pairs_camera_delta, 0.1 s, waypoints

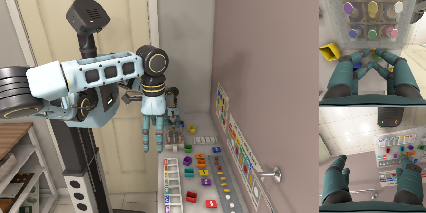R -9 80 658, 5 88 47, 15 -47 87, 112, tips 19 -66 131, 19 66 131, -19 66 131, -19 -66 131. L 85 117 1436, 6 88 46, -100 4 4, 6, tips 18 11 130, 19 -11 131, -19 -5 130, -19 5 130. Base. Camera 831, -5 -88 -46

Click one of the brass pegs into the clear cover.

R: position x=+1 y=-1 z=+1 index index_x=+0 index_y=+0 index_z=+0 middle middle_x=+0 middle_y=+0 middle_z=+0 | L: position x=+0 y=+4 z=+3 rotation rx=+0.2 ry=-0.1 rz=+0.2 grip=-6 thumb thumb_x=+0 thumb_y=-19 thumb_z=-10 index index_x=+0 index_y=+32 index_z=-20 middle middle_x=+0 middle_y=+28 middle_z=-19 ring ring_x=+0 ring_y=-28 ring_z=-20 | base forward=+0 left=-1 turn_left=+0.0
